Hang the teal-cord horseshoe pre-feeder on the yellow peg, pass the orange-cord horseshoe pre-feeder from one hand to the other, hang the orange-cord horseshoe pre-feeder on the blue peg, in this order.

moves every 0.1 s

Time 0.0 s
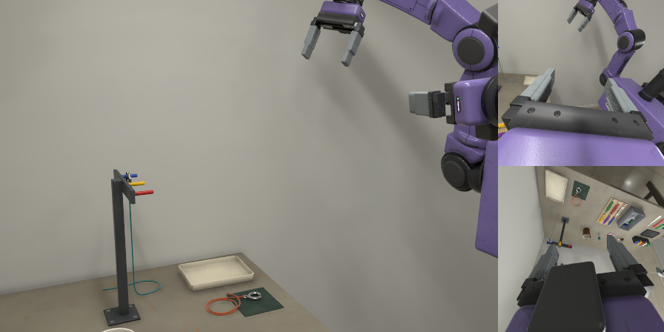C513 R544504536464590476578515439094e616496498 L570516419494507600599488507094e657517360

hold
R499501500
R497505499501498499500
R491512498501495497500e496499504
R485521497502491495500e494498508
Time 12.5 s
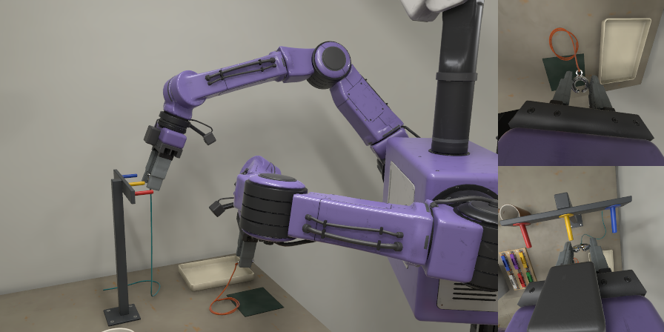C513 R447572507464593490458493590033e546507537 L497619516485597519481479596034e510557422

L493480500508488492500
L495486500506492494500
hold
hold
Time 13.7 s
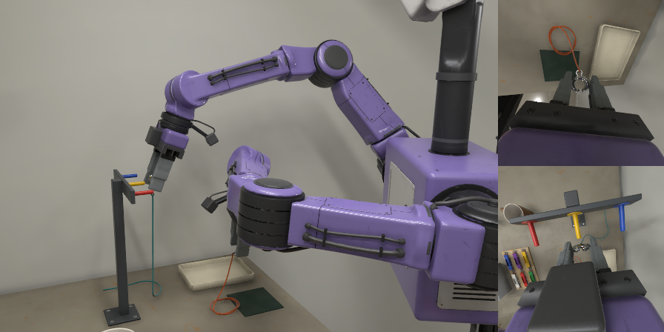C513 R448572505464593490458494590033e546507536 L495613516490596525467473590034e509558418

hold
hold
hold
hold
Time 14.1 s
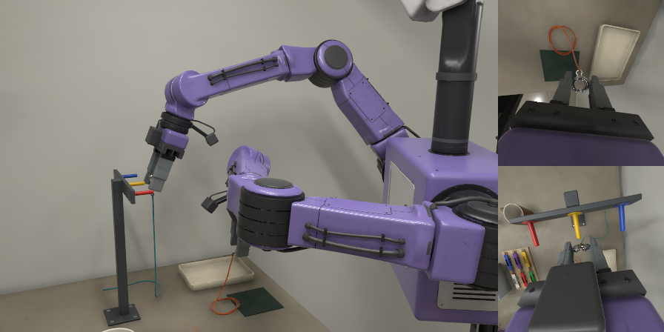C513 R448572505464593490458494590033e546507536 L495613516490596525467473591034e509558418

hold
hold
hold
hold
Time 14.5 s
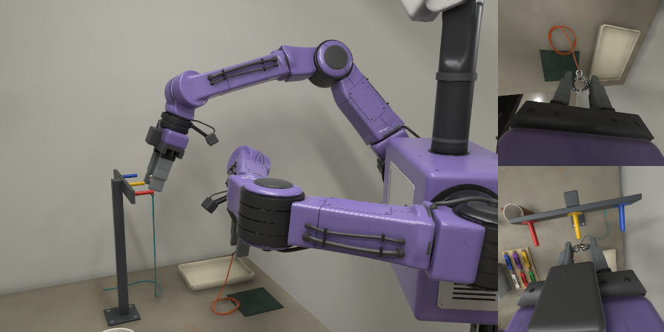C513 R448572505464593490458494590033e546507536 L495613516490596525467473591034e509558418

R496500498 L500499500501499499500
R491500495 L499496499503496498500
R484500492 L496492499506492495500
R479500489 L494488499508488492500
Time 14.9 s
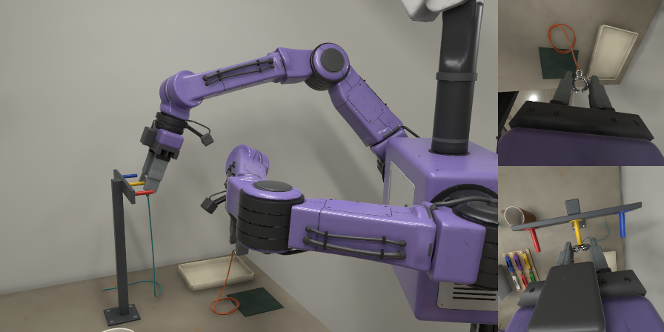C513 R444572503464593490458494590033e544508535 L495611516492595529461470587034e508558417

R480502490 L493486499510485490500
R485503493 L492484499511484489500
R492503497 L492483500512483489500
R497502499500500501524 L492482500512482488500
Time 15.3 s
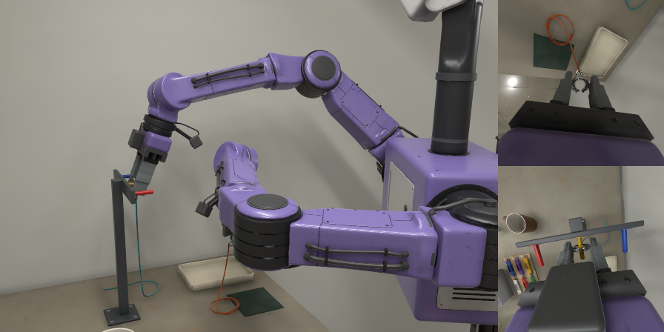C513 R439573501464593490458494590033e539512531 L492606515497591541441466573034e507562411

L492482500512482488500
R501501500 L491481499512482488500
L491482499512482488500
R501498500 L491481499512483489500
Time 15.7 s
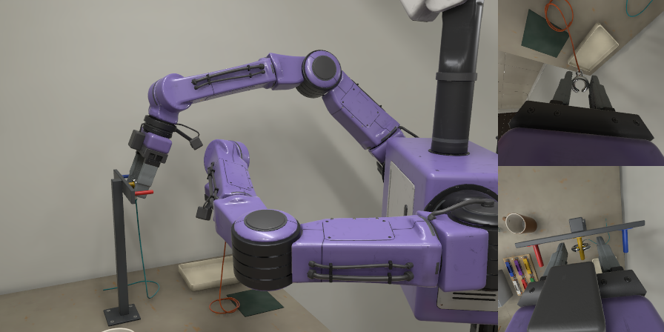C513 R440574501464593490458493590057e539512531 L489599515500585553422466553034e507566406

R505487501 L491482500512483489500
R511477503499501499500 L491481500512482489500
R520474506498502498500 L491482499512482488500
R527480510496504495500 L491481499512482488500e501509487
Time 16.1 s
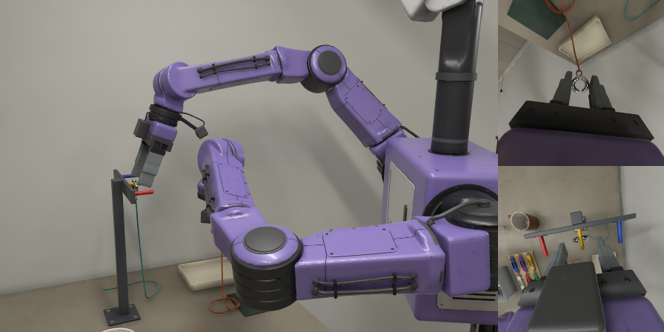C513 R444567502465593489459495591057e542509532 L486593515498576564409471531034e507571401

R538491515493507492500 L490481499512482488500
R547501520490510488500 L490481500512483489500
R555506524488512486500 L489482499512483489500
R559508525488513485463 L490481499512483489500
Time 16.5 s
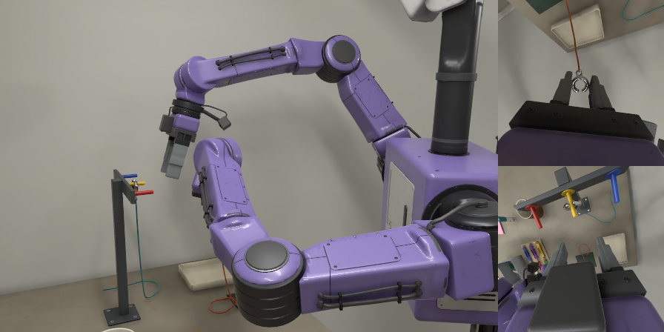C513 R459567509475595482470510595052e552504541 L482587514493567574402482507034e508574397

R559508525488513484500 L491484499511484490500
R556507522488513485500 L492486499509487492500
R545506518490510488500e527499528 L495491499506492494500
R533505513493507491500e519500521 L497495499503496497500
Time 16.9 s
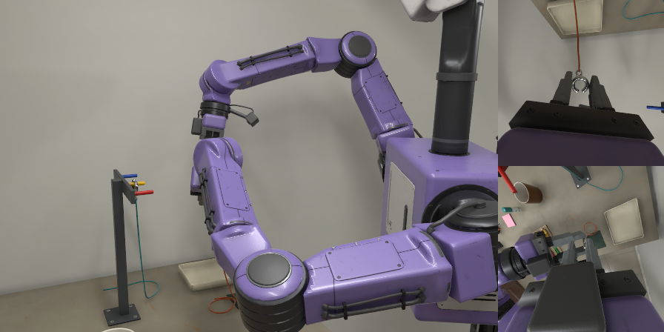C513 R477569517486595472486526596020e564501552 L480582514488560579401491492034e509577395

R518503507496504494500e510501513
R508502503
hold
hold
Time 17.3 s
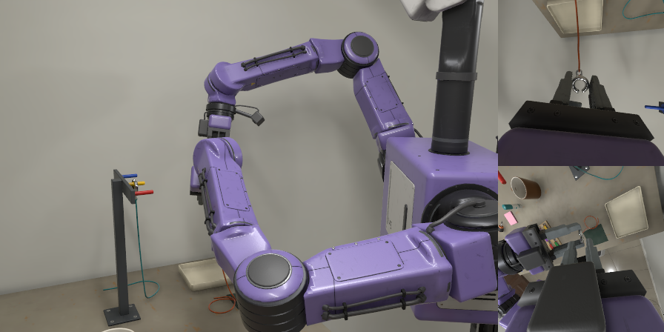C513 R480569518489595470490529595020e566501555 L479582514488560579401491491034e509577395

hold
R500503499
R500508498
R499515496
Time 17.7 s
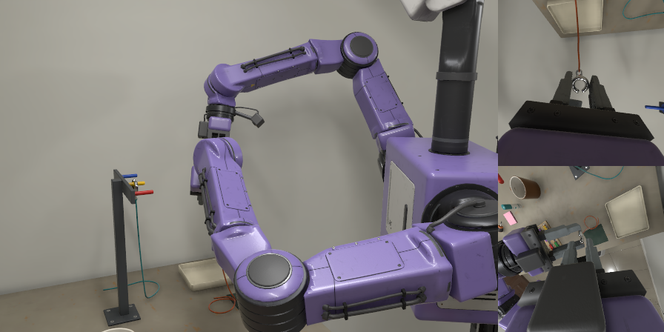C513 R480571518490595470490529595020e565502555 L479582514488560579401491491034e509577395

R499520494499500500500
R498519495
R499516496
hold
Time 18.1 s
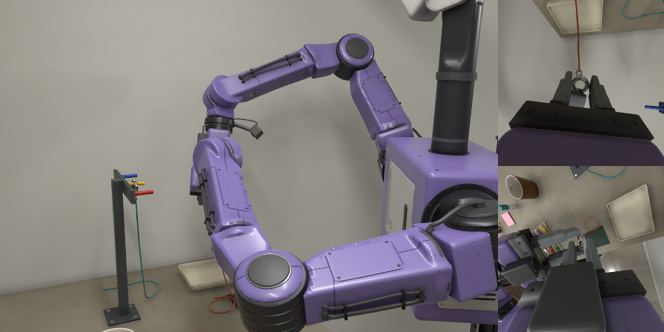C513 R480577516490595469490530595020e563503555 L479582514488560579401491491034e509577395

hold
hold
R500500499500500500479
hold
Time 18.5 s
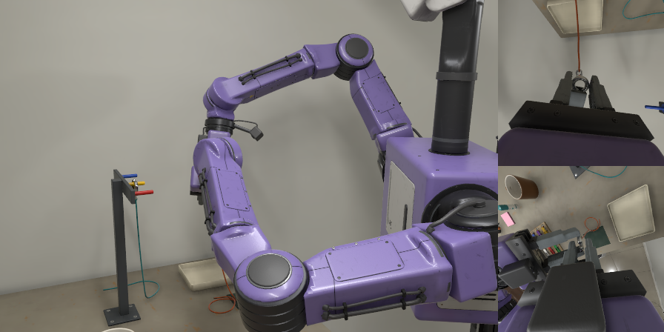C513 R480578516490595469490530595008e563503555 L479582514488560579401491491034e509577395

R500500500
hold
L500499500500499500524
hold
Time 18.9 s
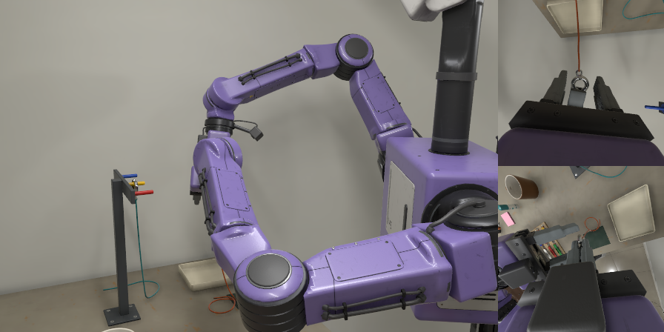C513 R480578516490595469490530595007e563503555 L479582514487560579401491491058e509577395

L500500500
hold
L501500499
L503497494
L505493487
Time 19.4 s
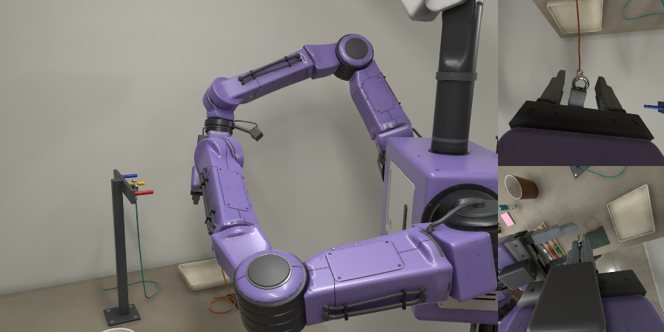C513 R480578516490595469490530595007e563503555 L480581513487560579401491490058e509577394

R498499500500503500500 L511487473
R494498500501506500500 L515482462
R488496501502511500500 L518479456
R483495501503515500500 L518480457
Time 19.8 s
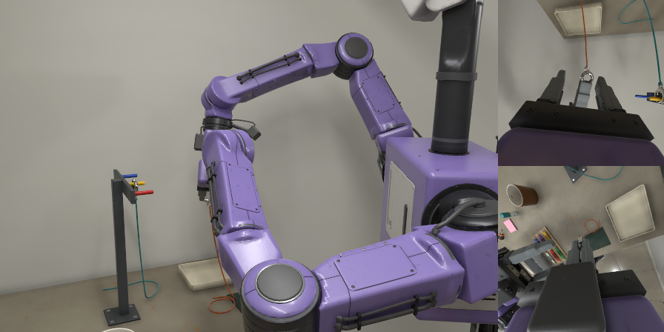C513 R477577516488595471498528596007e562502553 L485575501486560579401491490058e510576384

R479494503504520500500 L514485468
R476494504505522501500 L508491480
R474493505505524501500 L504496492
R474493505506524501500
